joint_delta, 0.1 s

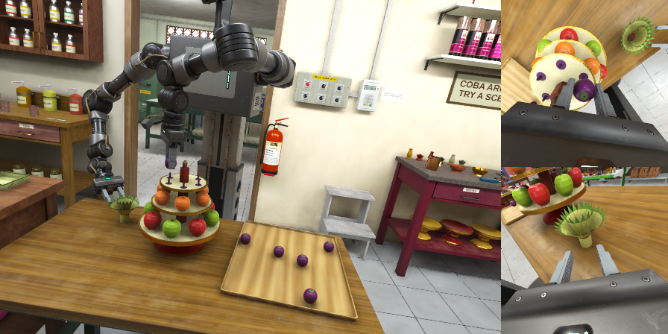R joints -2 57 -67 88 11 30 -151, 303 -280 55, 48 79 -37, 85 -52 0, 45. L joints 96 -5 -110 111 -68 -1 -22, 378 -13 281, 0 0 -100, -72 -69 0, 36. Torso joints 877. Base. Camera 1208 440 578, -94 -20 -29, -25 96 13

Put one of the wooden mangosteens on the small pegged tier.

R500501500502499498500500 L494499496496502495496464 B500500500
